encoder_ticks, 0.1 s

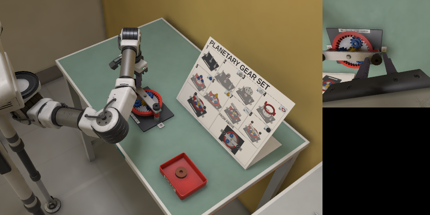R joints 58 102 -75 117 -72 98 -141, 652 21 955, 0 0 -100, -39 92 0, 38. Torso joints 551. Base. Camera 311 -909 1932, 29 59 -76, 90 -44 0
2703,3213,1200,3376,1230,3162,442,38,551,0,0,2048

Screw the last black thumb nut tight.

2698,3196,1209,3377,1219,3177,311,0,551,0,0,2048
